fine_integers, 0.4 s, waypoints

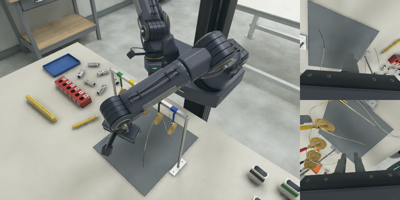R 375 70 1065, 24 27 -93, -70 -62 -36, 20. L 579 108 1009, -23 -22 -95, 30 -94 15, 0. Base. Camera 845 476 1654, -51 -47 -72, -68 73 0
37518,6995,106463,-25393,11326,-1575,2000,57939,10814,100938,28971,4158,-3835,0,0,0,0

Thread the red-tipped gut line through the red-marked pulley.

34519,4700,101313,-22776,17146,-376,2000,60108,10688,96767,29152,4130,-2910,4000,-2,-3,-2
